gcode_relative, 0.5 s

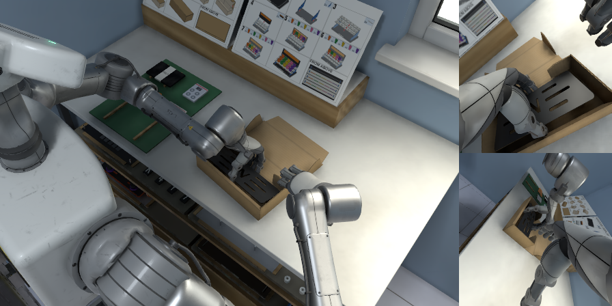R 556 -194 897, 34 1 -94, 11 99 5, 104, tips 7 -26 126, 25 129 124, 7 129 125, -12 129 121. L 559 15 813, -26 -6 -96, -97 0 26, 82, tips 10 0 134, 25 -98 135, 6 -99 135, -11 -99 131. Base. Camera -24 -508 1854, 45 45 -77, 72 -69 1

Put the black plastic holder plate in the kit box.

T1 G91 G1 X0.3 Y0.0 Z-0.2
T2 G91 G1 X0.0 Y-0.3 Z-0.4 A-0.2 B-0.5 C-0.1 S87.3
T2 M100 (thumb) 0.3 8.9 -0.7
T2 M100 (index) 0.1 -6.8 -0.1
T2 M100 (middle) 0.1 -5.7 0.1
T2 M100 (ring) 0.0 -5.9 0.0
